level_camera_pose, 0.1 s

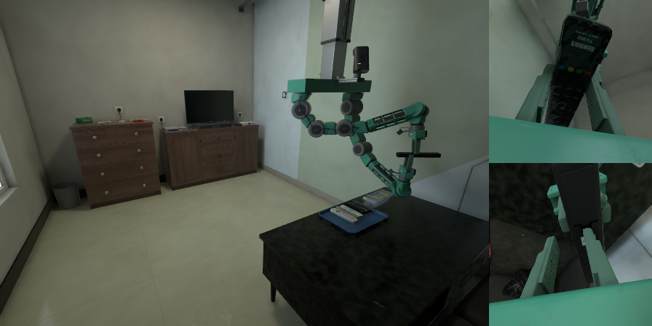R 998 342 1246, 14 99 -5, 33 0 94, 36. L 991 355 1274, 0 -100 0, -33 0 -94, 43. Base. Camera 1279, 0 31 95, 100 0 0
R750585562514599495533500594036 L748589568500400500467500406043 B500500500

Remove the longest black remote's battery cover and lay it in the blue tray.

R750585561510599496533500594039 L748589568500400500467500406020
